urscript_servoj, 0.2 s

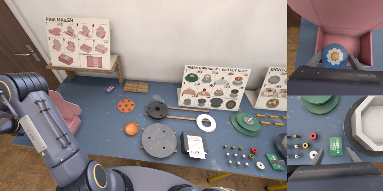R joints -81 -46 -124 81 -39 47 -48, 328 -649 58, 34 3 -94, 10 -100 0, 74. L joints 34 39 -65 89 -110 -66 61, 271 651 113, 46 0 -89, 1 -100 0, 89. Torso joints 529. Base. Head 10 48. Camera 48 13 741, 66 12 -74, 17 -98 0
servoj([-1.4146, -0.8004, -2.1601, 1.4205, -0.6867, 0.8124, -0.8447]) # right
rq_move(83) # right
servoj([0.5865, 0.6793, -1.1333, 1.5565, -1.9152, -1.1547, 1.0577]) # left
rq_move(49) # left
set_torso([0.529])
set_base([0.000, 0.000, 0.0000])
set_head([0.1745, 0.8382])

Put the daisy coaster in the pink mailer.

servoj([0.6081, 0.7482, -1.0796, 1.5464, -1.8520, -1.1081, 1.0363]) # left
rq_move(54) # left
set_base([0.000, 0.000, -0.0001])
